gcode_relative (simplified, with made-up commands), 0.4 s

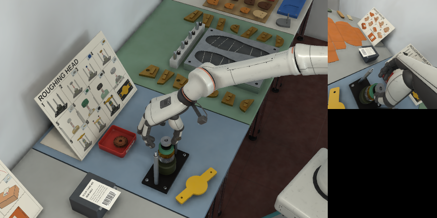R 564 331 176, -1 0 -100, 71 70 -1, 53, tips 20 26 177, 34 99 178, 9 100 178, -14 57 92, -31 57 83. Base. Camera -93 1006 1350, 47 -49 -73, -72 -69 0

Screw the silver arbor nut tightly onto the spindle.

G91 G1 X14.0 Y22.8 Z-0.9 A0.0 B0.0 C0.0 S40.1
M100 (thumb) -0.1 5.7 -0.5
M100 (ring) 0.0 -0.9 -0.5
M100 (base) -0.1 0.1 0.0
